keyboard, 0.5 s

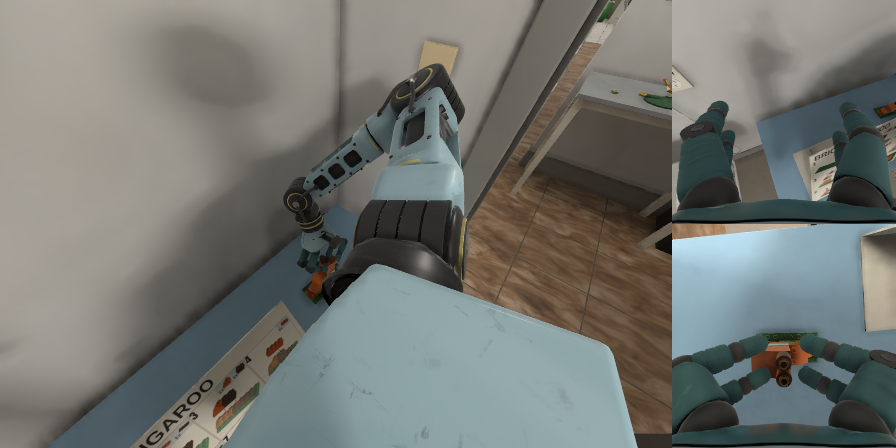R -19 593 350, 27 92 -29, -71 -1 -70, 27, tips 19 -22 109, 19 22 109, -19 22 109, -19 -21 109. L -434 275 -149, -37 58 72, 88 -1 47, 112, tips 19 66 131, 19 -66 131, -19 -66 131, -19 66 131. Base. Head -67 50. Camera 712, 0 76 64, 100 0 0

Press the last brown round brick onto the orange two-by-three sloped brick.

R> d4 r54 s10 z35 thumb 0 -18 15 index 0 18 15 middle 0 19 16 ring 0 -19 15
